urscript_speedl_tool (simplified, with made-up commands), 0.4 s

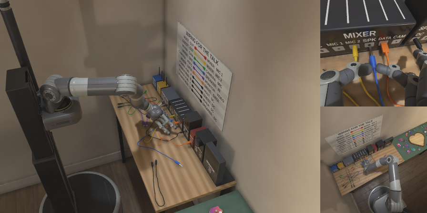R 48 1340 1460, 72 69 7, 14 -4 -99, 6, tips 0 -15 157, 30 95 176, 0 14 162, -30 95 177. Base. Camera 1382, -1 64 77, 100 1 0

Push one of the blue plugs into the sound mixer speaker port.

speedl(in_tool([0.017, -0.006, 0.018, 0.00, 0.00, 0.00]), a=5)
rq_move(255)
set_thumb([0.000, -0.005, 0.004])
set_index([0.000, -0.001, 0.000])
set_middle([0.000, 0.007, 0.007])
set_ring([0.000, -0.001, 0.000])
set_base([0.000, 0.000, 0.000])
